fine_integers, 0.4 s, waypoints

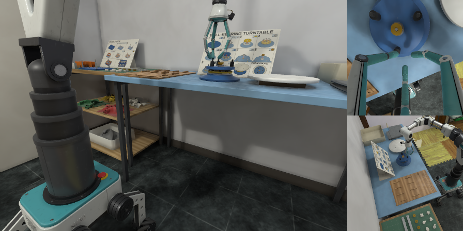R 541 -342 892, 2 1 -100, -86 -51 -2, 34, tips 0 -25 201, 19 11 200, -20 11 200. Base. Camera -246 -604 879, 81 49 -33, 52 -85 2
54146,-34196,89175,-27158,15390,-186,3350,0,-2464,20077,1900,1136,19968,-1964,1134,19961,0,0,0

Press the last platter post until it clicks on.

54082,-34276,89535,-27327,15480,-60,4395,0,-3487,20081,2500,1436,19968,-2464,1434,19961,-2,4,-1
